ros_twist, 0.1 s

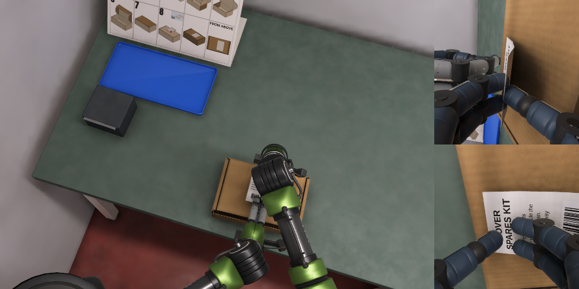R 526 -8 972, 0 3 -100, -100 7 0, 8, tips 0 -12 144, 12 13 145, -12 13 146. L 446 -1 977, 91 -7 -41, -41 3 -91, 0, tips 0 5 144, 12 -6 146, -12 -6 146. Base. Camera 127 52 2218, 35 7 -94, 19 -98 0

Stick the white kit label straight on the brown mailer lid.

right_twist: {linear: {x: -0.012, y: 0.000, z: -0.082}, angular: {x: -0.01, y: 0.05, z: -0.01}}
right_gripper: {position: 0.000}
right_thumb: {thumb_x: 0.000, thumb_y: -0.165, thumb_z: 0.094}
right_index: {index_x: 0.000, index_y: 0.134, index_z: 0.063}
right_middle: {middle_x: 0.000, middle_y: 0.144, middle_z: 0.063}
left_twist: {linear: {x: 0.000, y: 0.000, z: 0.000}, angular: {x: 0.00, y: 0.00, z: 0.00}}
left_gripper: {position: 0.000}
left_thumb: {thumb_x: 0.000, thumb_y: 0.000, thumb_z: 0.000}
left_index: {index_x: 0.000, index_y: 0.000, index_z: 0.000}
left_middle: {middle_x: 0.000, middle_y: 0.000, middle_z: 0.000}
cmd_vel: {linear: {x: 0.000, y: 0.000}, angular: {z: 0.00}}
